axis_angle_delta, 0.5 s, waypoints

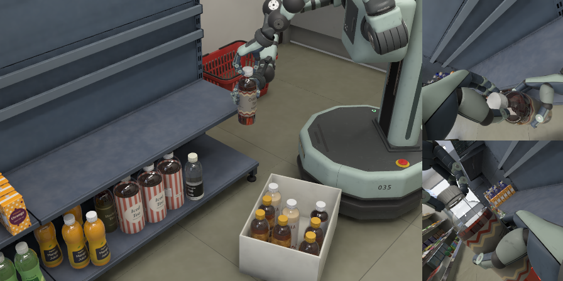R 488 152 528, -10 99 0, 99 10 0, 54, tips 12 7 104, 17 73 105, 3 73 105, -11 74 102. L 491 145 623, 0 0 -100, -99 15 0, 30, tips 13 -15 105, 18 -57 105, 3 -59 106, -11 -50 102. Camera 599 1616 1350, 1 -83 -56, -100 1 -3

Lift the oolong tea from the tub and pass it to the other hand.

right position: 0.0 0.0 0.3; rotation: 0.85 0.35 -0.39 0.1; gripper: 3.9; thumb: 0.2 2.6 -0.4; index: 0.0 -1.5 -0.1; middle: 0.0 -0.7 -0.1; ring: 0.0 -0.4 0.0
left position: -0.2 0.2 1.8; gripper: 4.6; thumb: 0.0 0.7 -0.1; index: 0.0 -1.2 -0.1; middle: 0.0 -1.0 -0.1; ring: 0.0 -1.3 0.0
